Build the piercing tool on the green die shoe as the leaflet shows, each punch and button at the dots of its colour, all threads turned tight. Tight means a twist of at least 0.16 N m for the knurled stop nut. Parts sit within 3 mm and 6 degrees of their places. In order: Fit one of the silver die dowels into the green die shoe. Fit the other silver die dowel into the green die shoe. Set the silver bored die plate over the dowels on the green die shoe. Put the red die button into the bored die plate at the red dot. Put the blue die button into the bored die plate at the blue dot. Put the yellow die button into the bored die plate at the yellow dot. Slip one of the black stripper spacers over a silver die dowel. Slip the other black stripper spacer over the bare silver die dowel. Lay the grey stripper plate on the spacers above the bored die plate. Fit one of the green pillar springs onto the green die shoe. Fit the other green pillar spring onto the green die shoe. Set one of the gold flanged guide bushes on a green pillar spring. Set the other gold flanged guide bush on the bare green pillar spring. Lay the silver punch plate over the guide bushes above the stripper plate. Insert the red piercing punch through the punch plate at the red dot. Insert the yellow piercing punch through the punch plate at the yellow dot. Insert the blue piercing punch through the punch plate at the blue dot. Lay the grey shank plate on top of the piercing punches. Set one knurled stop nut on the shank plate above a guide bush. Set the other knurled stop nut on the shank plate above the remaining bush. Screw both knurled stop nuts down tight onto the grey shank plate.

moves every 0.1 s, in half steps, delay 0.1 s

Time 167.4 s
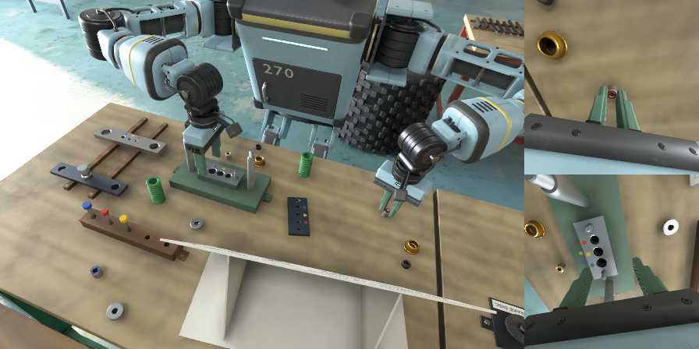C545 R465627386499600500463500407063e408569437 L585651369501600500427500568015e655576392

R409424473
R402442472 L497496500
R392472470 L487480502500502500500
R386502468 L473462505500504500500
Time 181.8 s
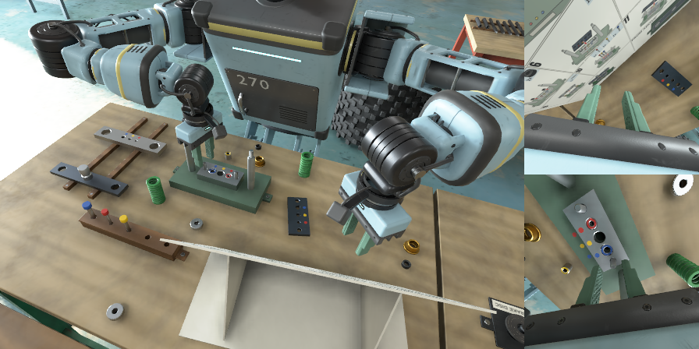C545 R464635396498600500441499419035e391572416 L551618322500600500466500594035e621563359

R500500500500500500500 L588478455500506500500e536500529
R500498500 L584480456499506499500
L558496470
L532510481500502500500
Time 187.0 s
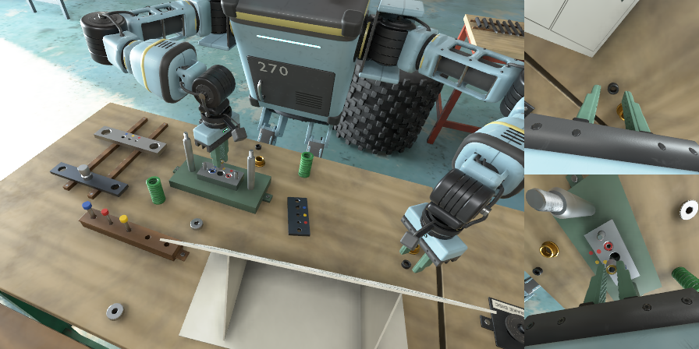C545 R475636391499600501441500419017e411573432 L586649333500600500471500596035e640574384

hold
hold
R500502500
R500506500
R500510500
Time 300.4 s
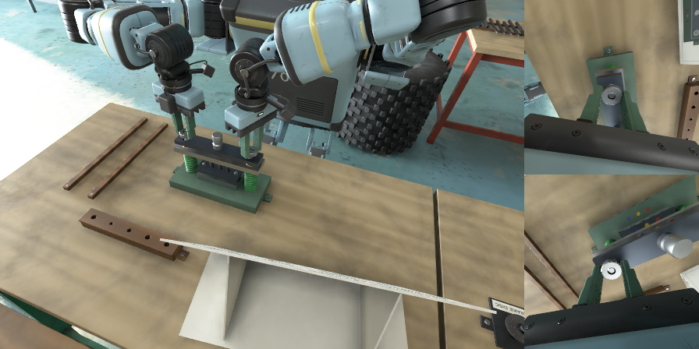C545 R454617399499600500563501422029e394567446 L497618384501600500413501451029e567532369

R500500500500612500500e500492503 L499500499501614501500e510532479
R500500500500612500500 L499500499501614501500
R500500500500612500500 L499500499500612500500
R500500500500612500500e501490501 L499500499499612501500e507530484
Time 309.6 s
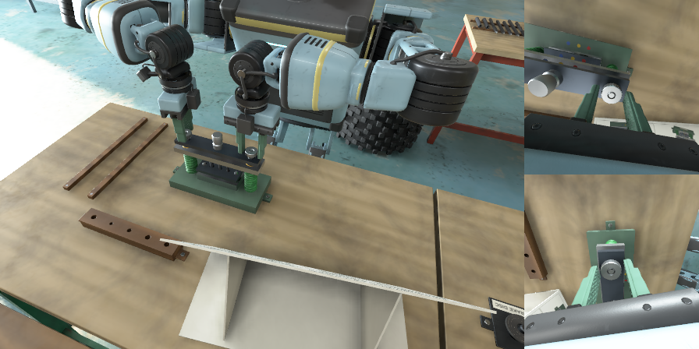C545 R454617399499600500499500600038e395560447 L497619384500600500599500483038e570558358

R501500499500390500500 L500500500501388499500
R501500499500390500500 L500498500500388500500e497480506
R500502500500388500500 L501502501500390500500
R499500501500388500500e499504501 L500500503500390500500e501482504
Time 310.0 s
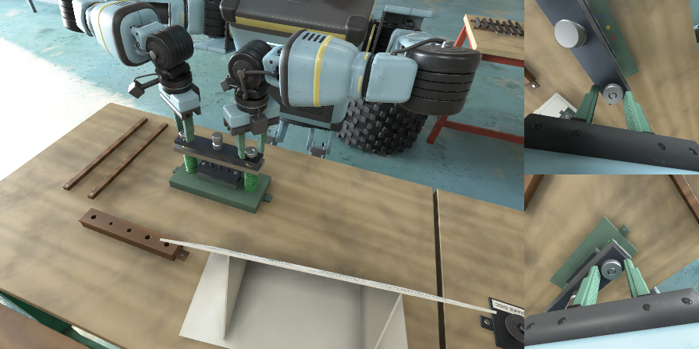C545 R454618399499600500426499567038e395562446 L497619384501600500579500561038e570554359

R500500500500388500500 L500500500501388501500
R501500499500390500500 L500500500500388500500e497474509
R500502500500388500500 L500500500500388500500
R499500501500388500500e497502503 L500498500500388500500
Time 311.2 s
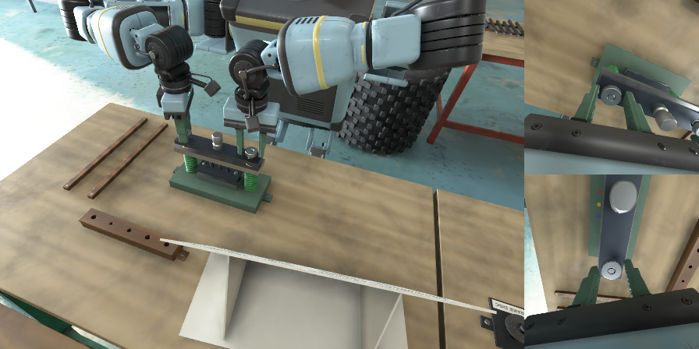C545 R454618399499600501530501405038e394566446 L497619384500600500401501488038e568538365

R500502500500388500500e499510499 L499502501500388500500
R500500500499390499500 L499498501500390500500
R500498500497396500500 L500498500500396500500
R500502500500434500500 L500500500500434500500e495480514
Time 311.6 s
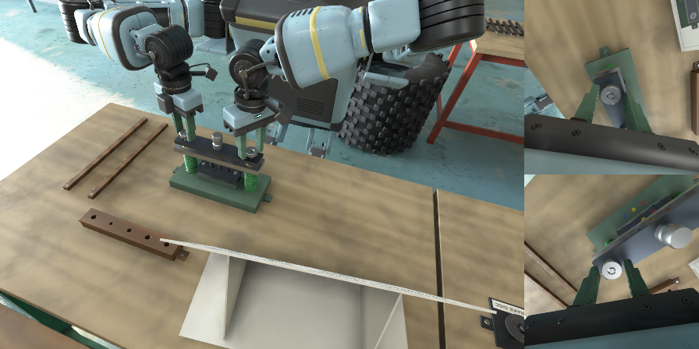C545 R454618399499600500585501447038e394568446 L497619384501600500433501426038e566533369

Re501496499 L500500500
R500500500
R500498500500500500480 L500500500500500500480
hold
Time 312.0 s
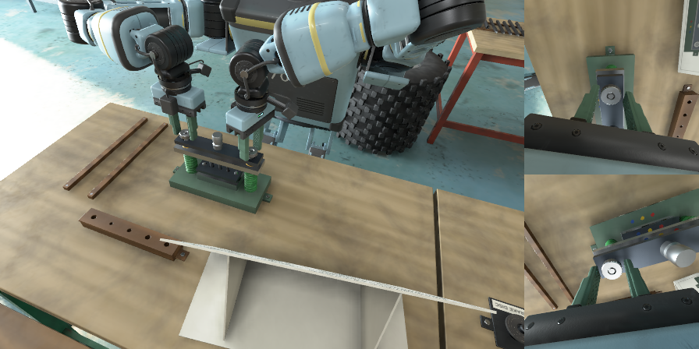C545 R454618399499600501590501456029e394568446 L497619384501600500441501419030e566531370

hold
hold
R500500500500508500500 L499500499500508500500
R500500500500546500500 L499500499500546500500
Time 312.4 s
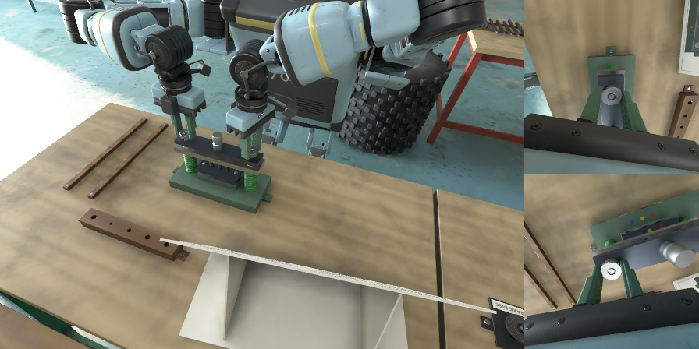C545 R454618399499600501587501450029e394568446 L497619384501600500436501423028e566531370

R500500500500588500500 L499500499499588501500e510526481
R500500500500608500500 L499500499500608500500
R500500500500612500500e501490501 L499500499500614500500e510530481
R500500500500612500500 L499500499501614501500
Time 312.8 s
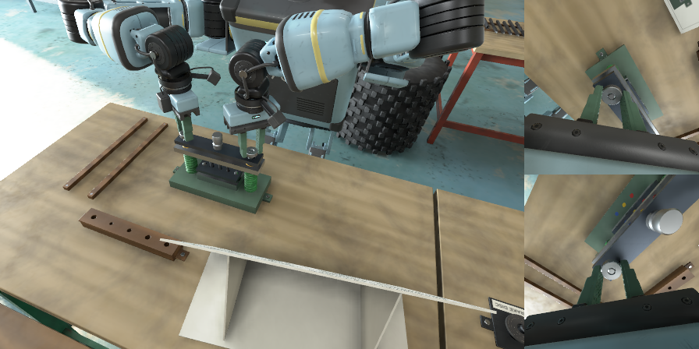C545 R454618399499600500536501407029e394567446 L497619384501600500402501481028e568538366

R500500500500612500500 L499500499500612500500e507528484
R500500500500612500500 L499500499500612500500
R500500500500612500500e501490501 L500500497500612500500e507526487
R500500500500614500500 L500500497501612501500
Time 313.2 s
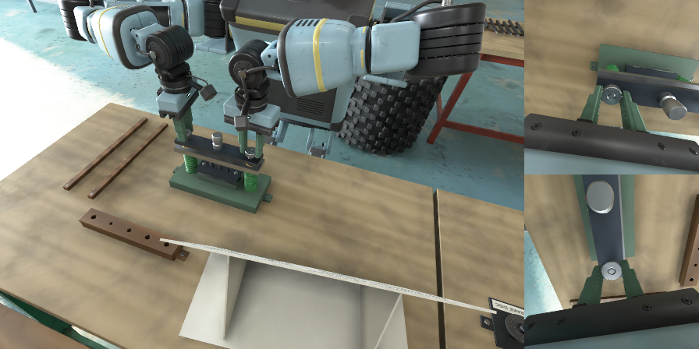C545 R454618399499600500446500416029e394565446 L497619384501600500427500568028e569544363

R500500500500612500500 L500500497500612500500e504524490
R500500500500612500500e501488501 L500500497500612500500
R500500500500612500500 L500500497499612501500
R500500500500612500500 L500500497500612500500
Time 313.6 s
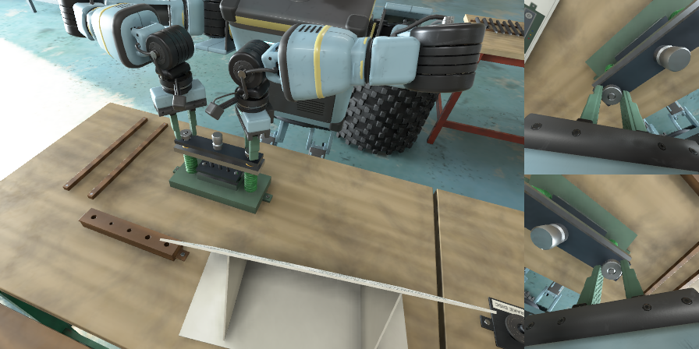C545 R454618399499600500404499473029e395563446 L497619384501600500491500600028e569549361

R500500500500612500500e500492503 L500500497500612500500e504524493
R500500500500612500500 L500500497500612500500
R500500500500612500500 L500500497500612500500e503518494
R499500499500612500500 L500500497500612500500
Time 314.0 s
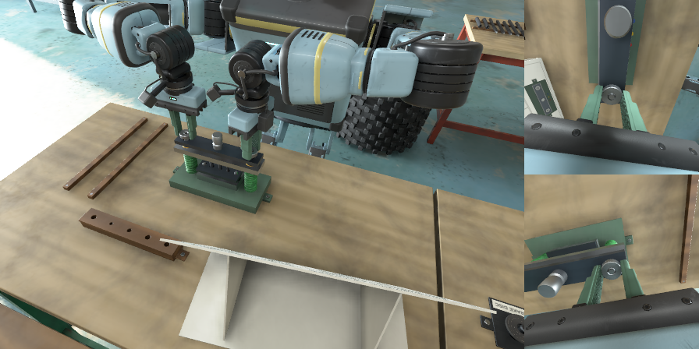C545 R455618399499600500415499553029e395562446 L497619384501600500568499574028e570554359

R499500499500612500500 L500500497500612500500e503514497
R499500499500612500500e500492503 L500500497500612500500
R499500501500612500500 L500500497500612500500
R499502501500612500500e500490503 L500500497500612500500
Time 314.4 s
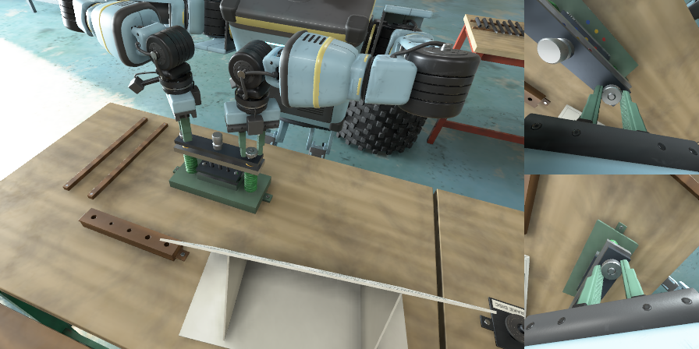C545 R455618399499600500482499598029e395561446 L497619384501600501600499500028e570557359

R499502501500606500500 L500500497500604500500
R499500501500566500500 L500500497499564501500
L500500497499524501500
R499500501500504500500 L500500497500504500500
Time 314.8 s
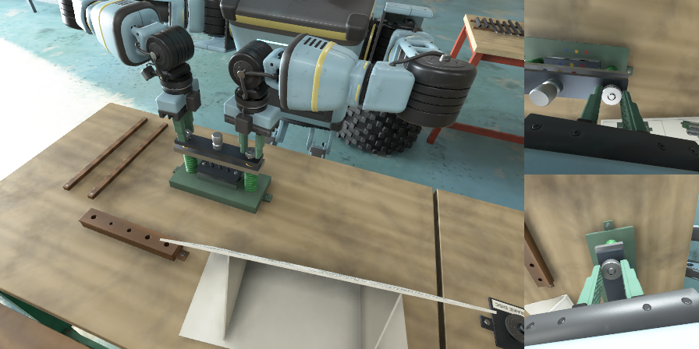C545 R455618399499600500532500595029e395559446 L497619384500600501587500451028e570560358

hold
hold
R499500501500498500510 L500500497499498501510
hold
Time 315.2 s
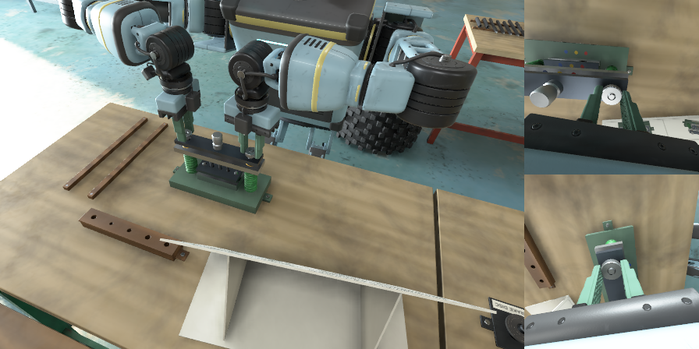C545 R454618399499600500533500595035e395560447 L497619384500600500587500451038e570560358

L500500497
hold
R500500500500492500500 L500500500500492500500
R500500500500454500500e500498500 L500500500500454500500e500498500
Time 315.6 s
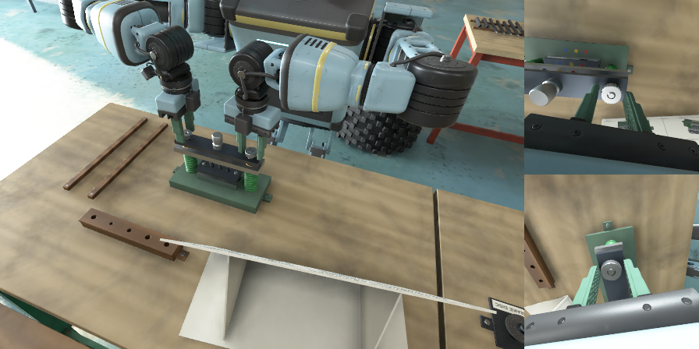C545 R454618399499600501526500597039e395560447 L497619384500600500590500457038e570560358

R499500499500412500500 L500500500501412499500e500482503
R500500500500392500500 L500498503501392499500
R500500500500388500500 L500498500500388500500
R500500500500388500500e501506499 L500500500500388500500e499482507
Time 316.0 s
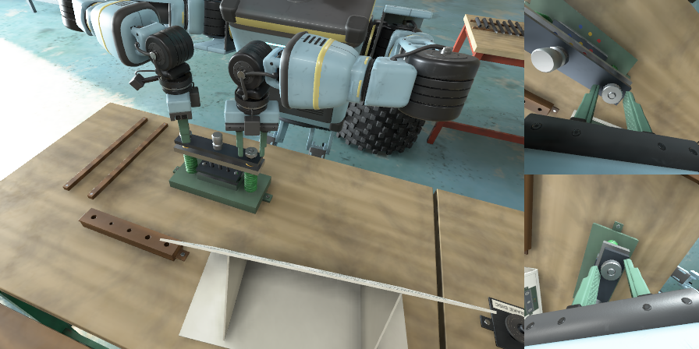C545 R454618399499600500459499591039e395561446 L497619384500600501597500524038e570556359

R500500500500388500500 L500500500500388500500
R500500500500388500500 L500498500500390500500
R500500500500388500500e500504500 L500500500500388500500e500480506
R501500499500390500500 L500500500500388500500
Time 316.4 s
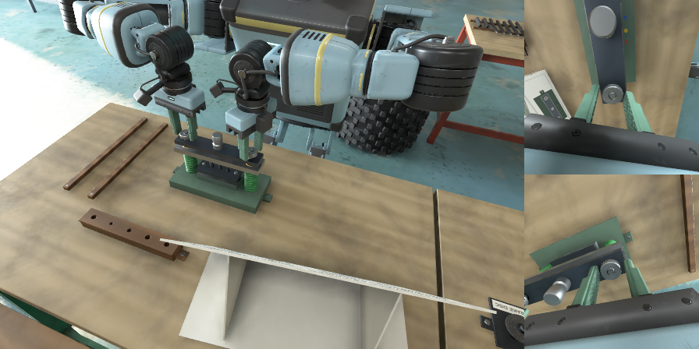C545 R454618399499600500405499531039e394563447 L497619384500600500547500588038e570552360

R500500500500388500500 L499500501500388500500
R500500500500388500500e499506499 L501502501501390499500e496480507
R500500500500388500500 L500500500500388500500
R500498500500388500500 L500498500500388500500e499472510
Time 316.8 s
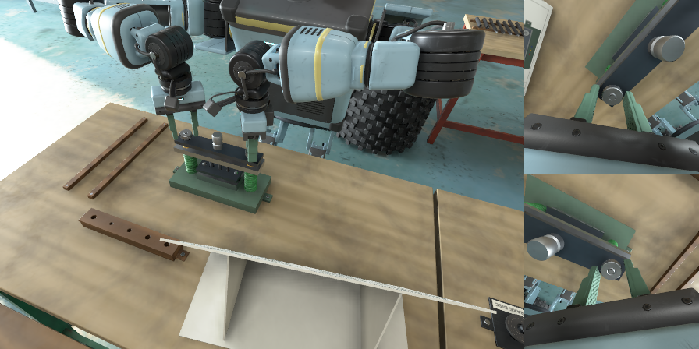C545 R454618399499600500413500451039e394564446 L497619384501600500467500594038e569548361

R500500500500388500500 L499498501501388501500
R500500500500388500500 L500500500500388500500
R500500500500388500500e501504499 L500502500500388500500e496472513
R500500500499388501500 L500500500500388500500
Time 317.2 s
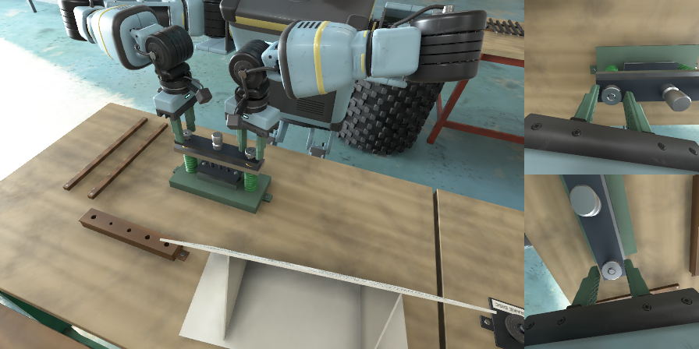C545 R454618399499600501489500401039e394566446 L497619384500600500404500529038e569542364

R500500500499388501500 L500498500500388500500
R500500500500388500500e500506500 L500500500500390500500e493472516
R500500500500388500500 L500500500500388500500
R500500500500390500500 L500498500500388500500e493466521
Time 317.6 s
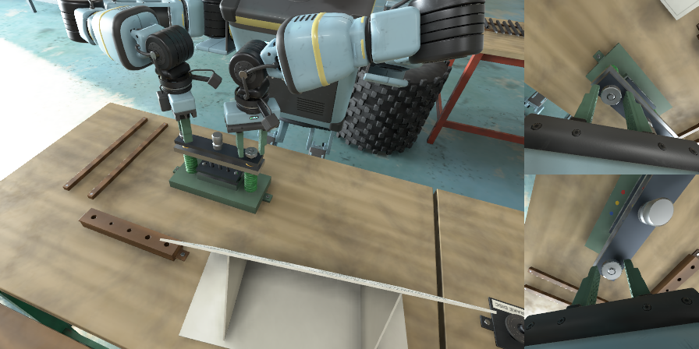C545 R454618399499600500557501418039e394567446 L497619384501600500409501458038e567536367

R500500500500396500500e500502500 L500500500500396500500
R500498500500434500500 L499500501500436500500
L499498501500476500500
R500502500 L501502499500496500500
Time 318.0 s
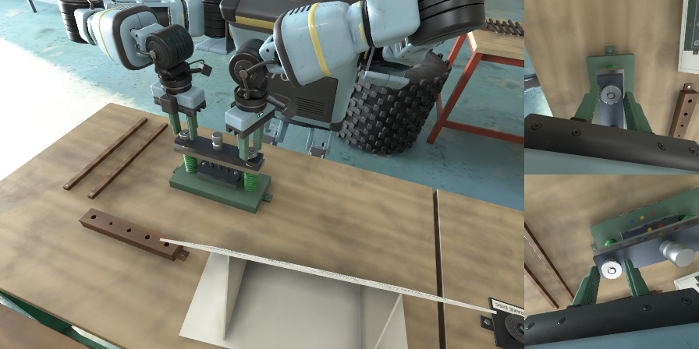C545 R454618399499600500590501456039e394568446 L497619384501600500441501419038e566532370

R500502500500500500480 L501500499500500500480
R500500500
hold
hold
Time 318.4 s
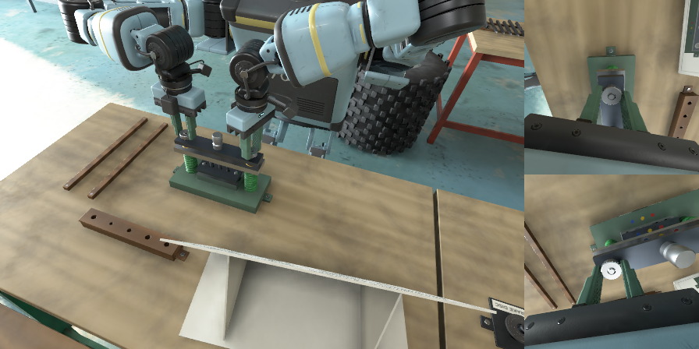C545 R454618399499600500590501456029e394568446 L498619384501600500441501419029e566532370

R500500500500508500500 L499500499500508500500
R500500500500546500500 L499500499499546501500
R500500500500588500500 L499500499499588501500
R500500500500608500500e499492501 L499500499501610501500e508532480
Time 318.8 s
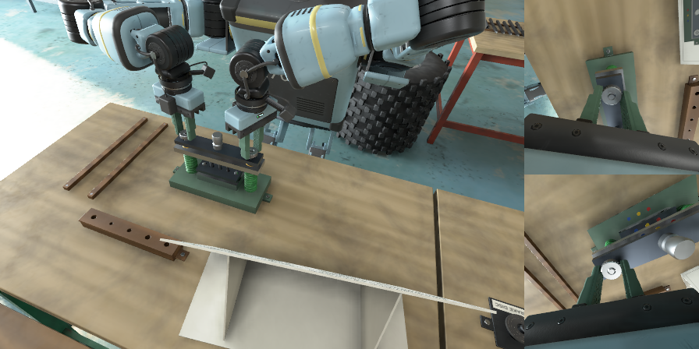C545 R454618399499600500571501429029e394568446 L497619384501600500418501443029e567535368

R500500500500612500500 L499500499501612501500
R500500500500612500500 L499500499499612501500
R500500500500612500500e500492503 L499500499499612501500e505530486
R500500500500612500500 L499500499500612500500
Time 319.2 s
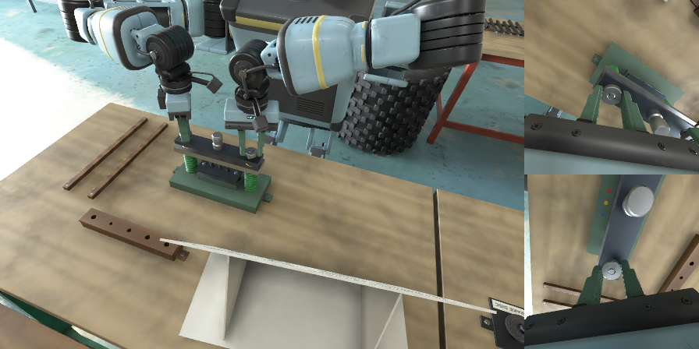C545 R454618399499600500485500401029e394566446 L497619384501600500405501532029e568541364

R500500500500612500500 L499500499500612500500e506524489
R500500500500612500500 L499500499501612501500
R500500500500612500500e500488503 L500500497500612500500e504524490
R500500500500614500500 L500500497500612500500
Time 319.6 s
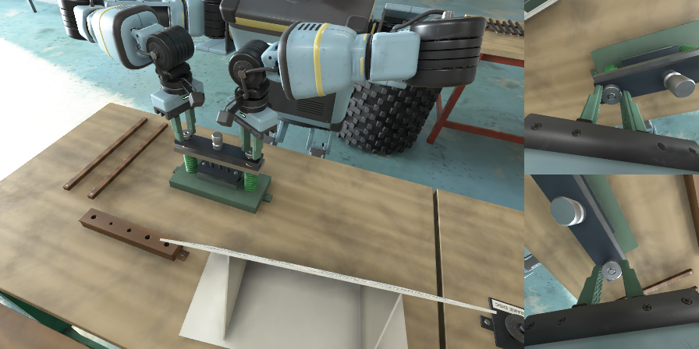C545 R454618399499600500417499445029e394565446 L497619384501600500460500592029e569547362

R500500500500612500500 L500500497501610501500e504518493
R500500500500612500500 L500500497501612501500
R500500500500612500500e501488501 L500500497500612500500
R500500500500612500500 L500500497500612500500
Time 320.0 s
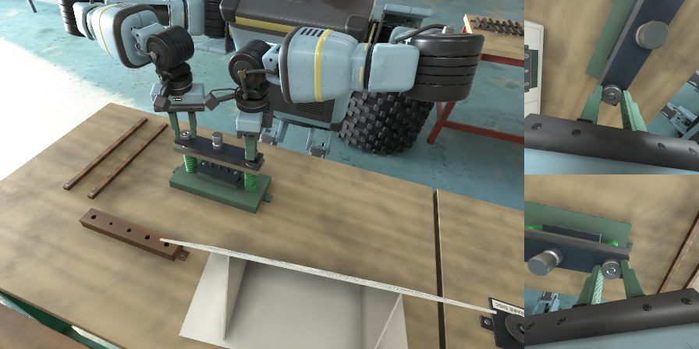C545 R455618399499600500401499515029e395563446 L497619384501600501532499595029e570552360

R500500500500612500500 L500500497500612500500
R500500500500612500500 L500500497500610500500e500516497
R500500500500610500500e499490501 L500500497500610500500
R500500500500612500500 L500500497500612500500
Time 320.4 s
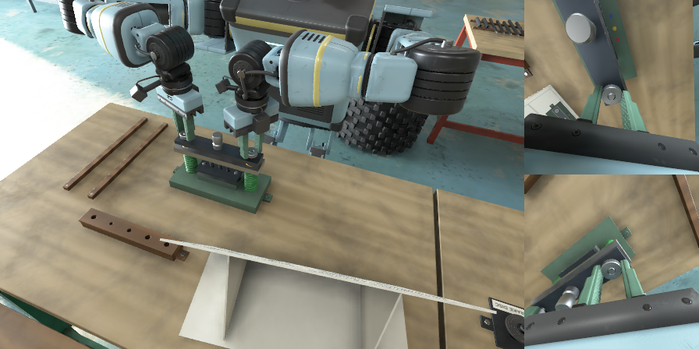C545 R455618399499600500453499588029e395562446 L497619384501600501595499531029e570555359

R499500501500612500500 L501500496500612500500
R499500501500612500500e500488503 L500500494500612500500e501516496
R499500501500604500500 L500500494499604501500
R499500501500566500500 L500500494499566501500
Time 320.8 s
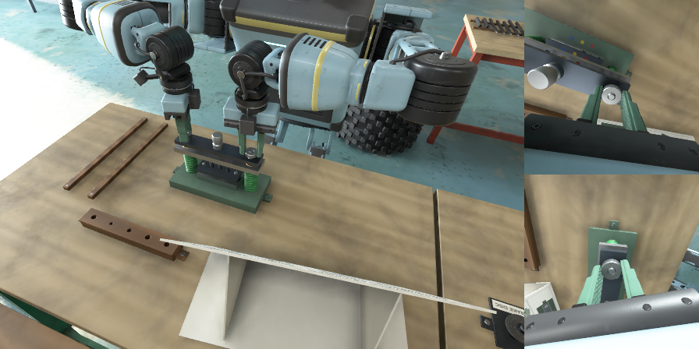C545 R455618399499600500522500598029e395559447 L497619384501600501592500461029e570559358

R499500501500524500500 L499500496499524501500
hold
hold
R499500501500498500510 L499500496499498501510
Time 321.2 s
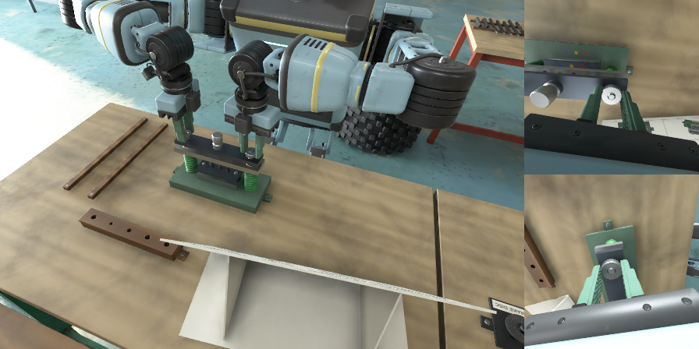C545 R455618399499600500533500595029e395559447 L497619384501600501587500451029e570560358

R499500501501498501509 L499500496499498501509
hold
hold
R500500500499492499500 L501500501500492500500
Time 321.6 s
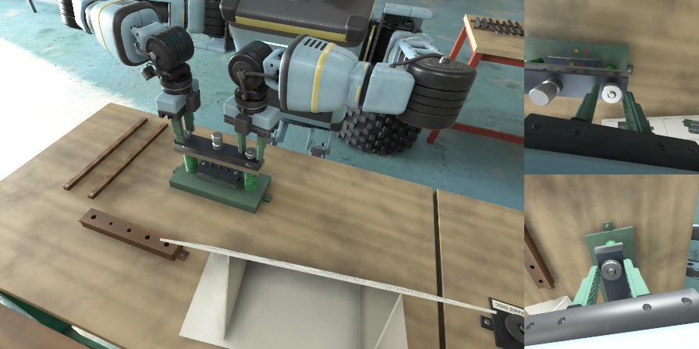C545 R454618399499600501532500595038e395559447 L497619384500600500588500452038e570560358

R500500500499456499500 L501500501500456500500e501490501
R500500500500418500500 L500500500500418500500
R500500500500400500500e500502497 L500498500500400500500e497484503
R500500497500396500500 L500500500500396500500
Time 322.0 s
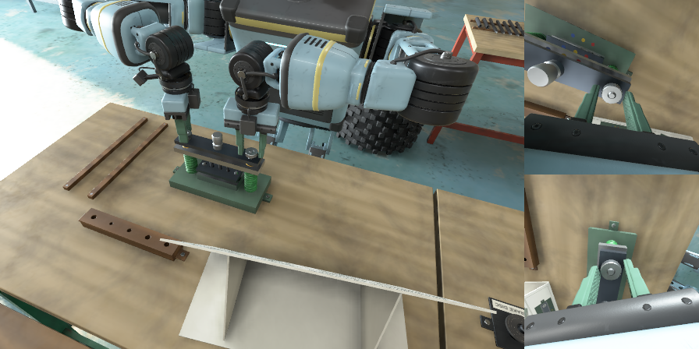C545 R454618399499600500472499596038e395560447 L497619384500600500599500510038e570558358

R500500497500396500500 L500500500500394500500e501482504
R500500500500394500500 L500500500500394500500
R500500500500394500500 L500500500500396500500e499484504
R499500501500396500500 L499500501500396500500
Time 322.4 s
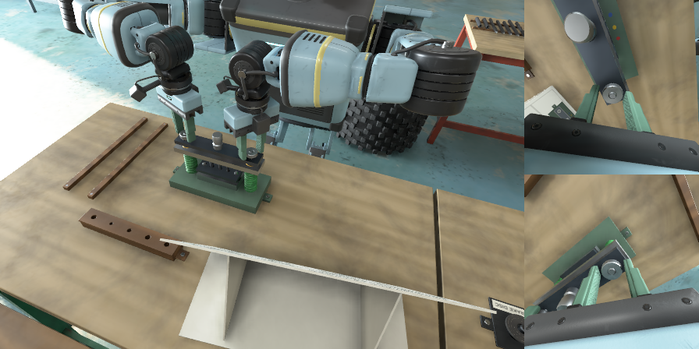C545 R454618399499600500418499557038e395562446 L497619384500600500570500571038e570554359

R500500500500394500500e500500500 L500500500500394500500e497482506
R500500500500394500500 L500502500503394500500
R500500500500394500500 L500500500501394501500e499478507
R500500500500394500500 L500500500500394500500
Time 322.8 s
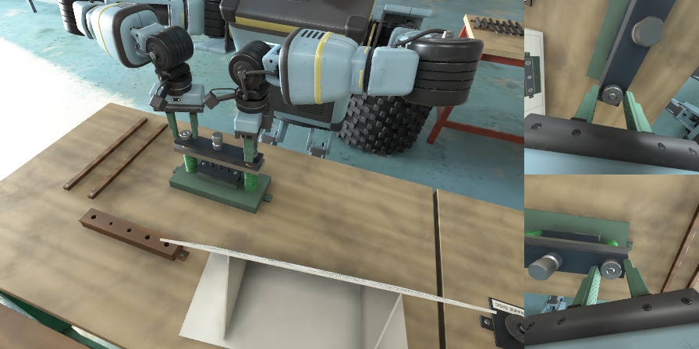C545 R454618399499600500402499482038e394563446 L497619384500600500499500600038e570550360

R500500500500394500500 L499500501500396500500e497476509
R500500500500394500500 L500502500500394500500
R500500500500396500500e500502500 L500498500500394500500
R500500500500394500500 L501500501500394500500
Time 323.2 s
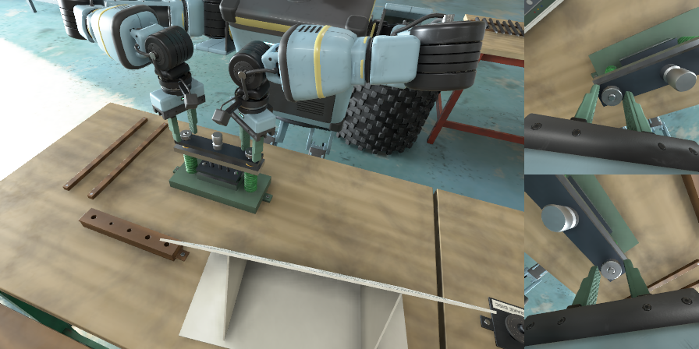C545 R454618399499600501443500418038e394565446 L497619384500600500429500570038e569546362

R500500500500394500500 L500500500500394500500e497474511
R500502500500394500500 L500502500501394501500
R500500500500396500500e500504500 L500498500500396500500e496476513
R500498500500402500500 L500498500500402500500
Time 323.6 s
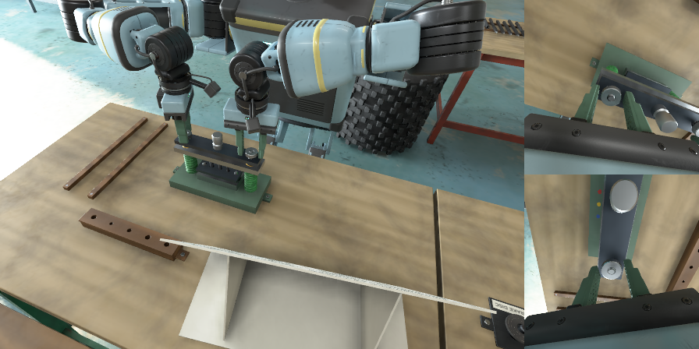C545 R454618399499600501527501404038e394567446 L497619384501600500401501490038e568540365

R500498500500438500500 L500500500500438500500
R500500500500478500500 L499500501500478500500
hold
R500500500499500499480 L500500500500500500480
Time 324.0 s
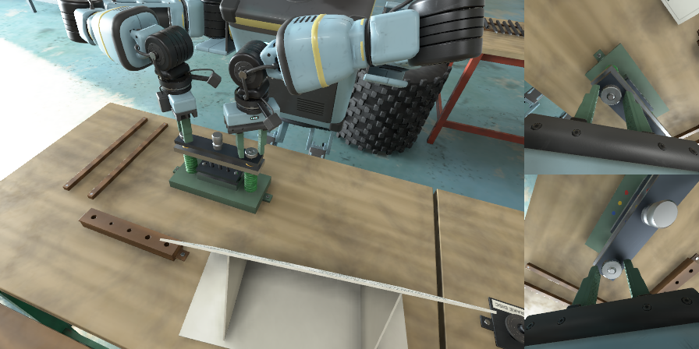C545 R454618399499600501545501411038e394567446 L497619384501600500404501471038e568539366

hold
R500500500
L499500499
R500500500500508500500 L499500499500508500500
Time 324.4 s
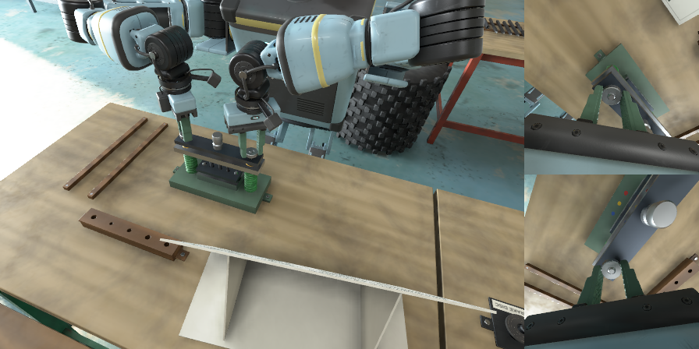C545 R454618399500600500544501410028e394567446 L497619384501600500404501472028e568539365

R500500500500542500500 L499500499500542500500e503504497
R500500500500580500500 L499500499501580501500
R500500500500596500500e501488501 L499500499500598500500
R500500500500600500500 L499500499500602500500
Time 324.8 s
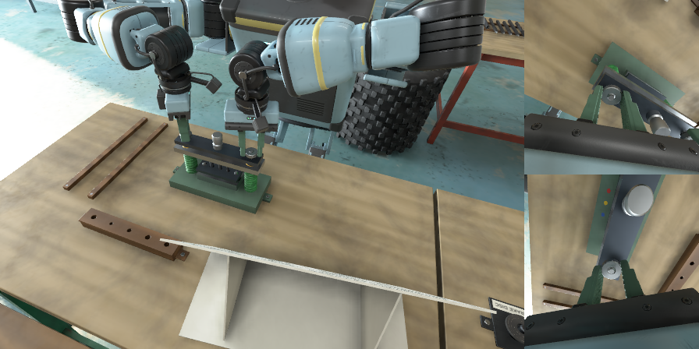C545 R454618399499600500488500401028e394566446 L497619384501600500404501529028e568542364

R500500500500602500500 L499500499499602501500
R500500500500602500500 L499500499500602500500e507522490
R500500500500600500500e499492501 L500500497500600500500
R500500500500600500500 L500500497500600500500e504518493
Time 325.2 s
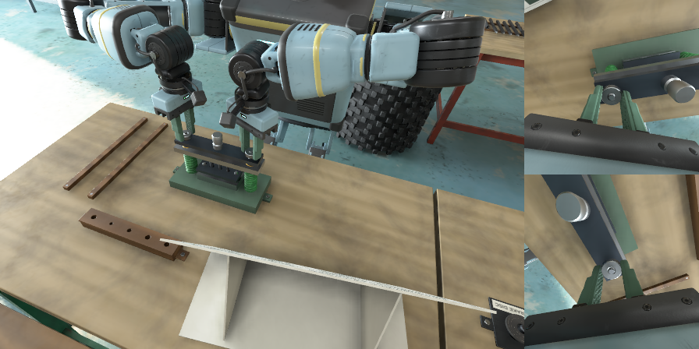C545 R454618399499600500430499429028e394565446 L497619384501600500442500582028e569547362

R500500500500602500500 L500500497500600500500
R500502500500602500500 L500500497500600500500
R500502500500600500500 L500500497500600500500e506522491
R499502499501600499500 L500500497500602500500
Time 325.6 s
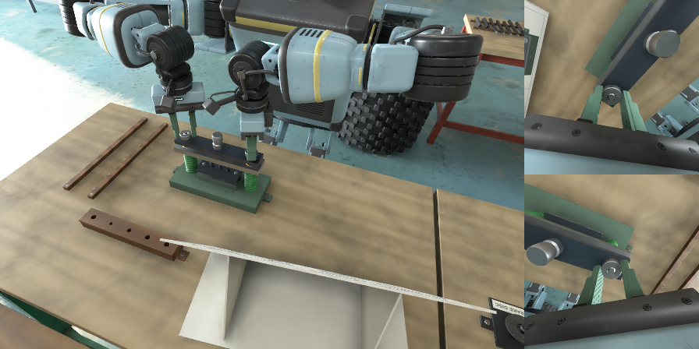C545 R454618399499600500400499505028e394563446 L497619384501600500522499597028e569552360

R499502499501602499500 L500500497500602500500e504512496
R499502499500604500500e503488500 L500500497500602500500
R499502499500604500500 L500500497499604501500
R499500499500596500500 L500500497499598501500
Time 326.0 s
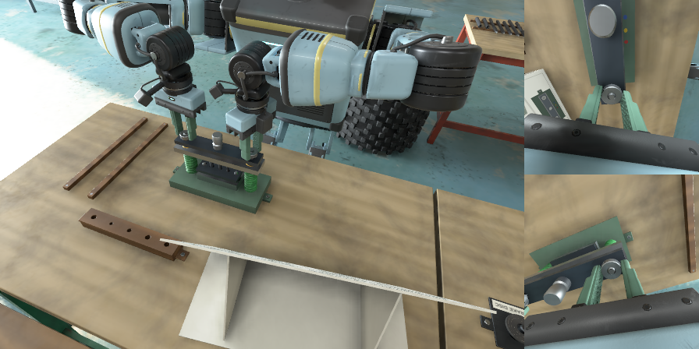C545 R454618399499600500424499565030e395562446 L497619384500600500578499563029e570554359

R500500500500560500500 L500502497500560500500
R500500500500524500500 L499502499500524500500
hold
R499500499500504500500
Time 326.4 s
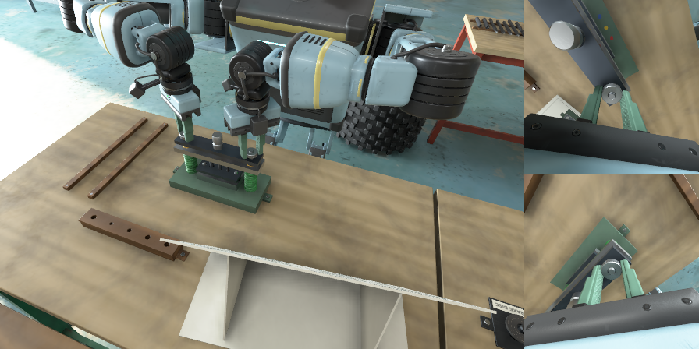C545 R455618399499600500443499582029e395562446 L497619384501600501591499541029e570556359

R500500500500508500500 L499502499500506500500
R499500501500528500500 L499502499500528500500
R497500500500550500500 L499502499500550500500
R497500500500562500500e501492501 L499500499499562501500e501504499
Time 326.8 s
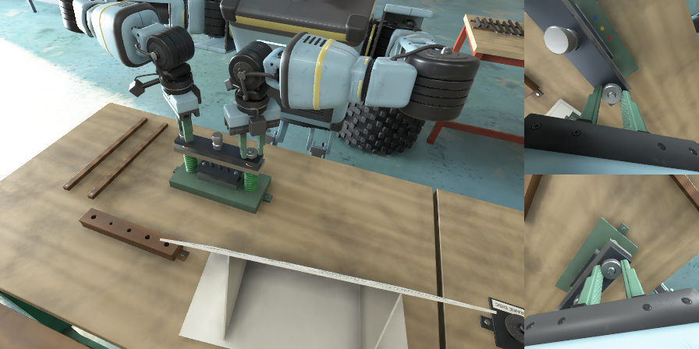C545 R455618399499600500459500591030e395562446 L498619384501600501597499524029e570558358

R499500501500560500500 L499500501499560501500
R501500501500538500500 L499500501500536500500
R500500500
L500500500500506500500
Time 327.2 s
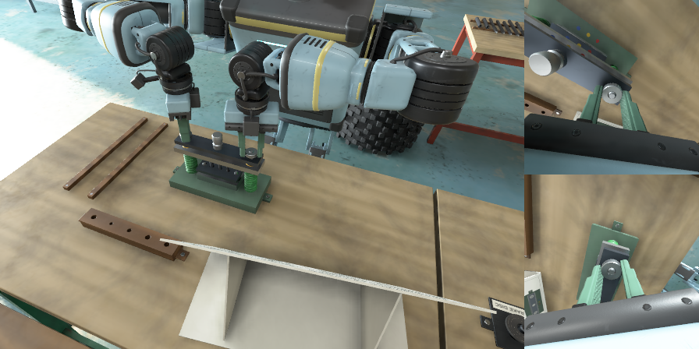C545 R455618399499600500485500599029e395561446 L497619384501600500600500498029e570558358

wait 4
L501500501
hold
hold
R499500501500504500527 L501500501500502500526
hold
